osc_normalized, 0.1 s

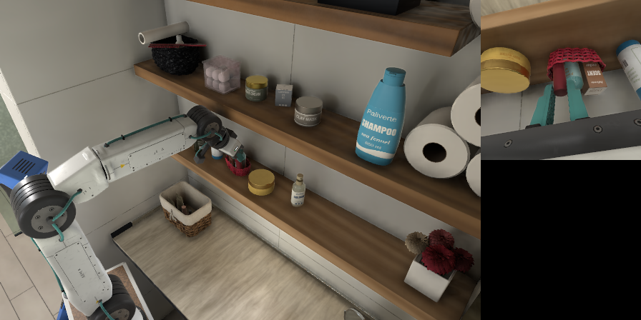R 752 32 484, 56 14 -82, -24 97 -1, 19. Camera 261 -733 1137, 44 67 -59, 83 -56 -2

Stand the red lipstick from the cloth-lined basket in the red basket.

[0.003, -0.001, -0.029, -0.005, 0.017, 0.000, 0.69]
